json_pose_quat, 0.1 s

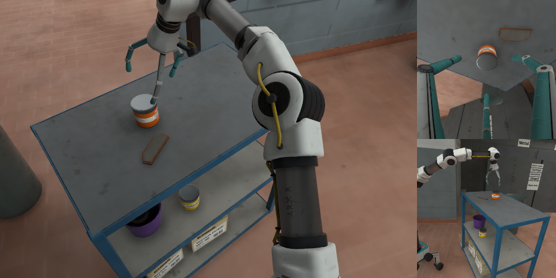R 556 -717 1218, 37 -1 -93, 47 87 18, 134, tips 0 -73 199, 64 37 200, -63 37 200. Base. Camera 160 -110 1774, 22 -61 -76, -94 -34 0
{"arm": {"position": [0.556, -0.717, 1.218], "rotation": [0.181, 0.255, 0.949, 0.045], "gripper": 0.134, "thumb": [0.000, -0.073, 0.199], "index": [0.064, 0.037, 0.200], "middle": [-0.063, 0.037, 0.200]}, "base": [0.000, 0.000, 0.000]}

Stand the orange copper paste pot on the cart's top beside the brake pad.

{"arm": {"position": [0.554, -0.717, 1.223], "rotation": [0.178, 0.255, 0.949, 0.045], "gripper": 0.135, "thumb": [0.000, -0.074, 0.199], "middle": [-0.064, 0.037, 0.200]}}
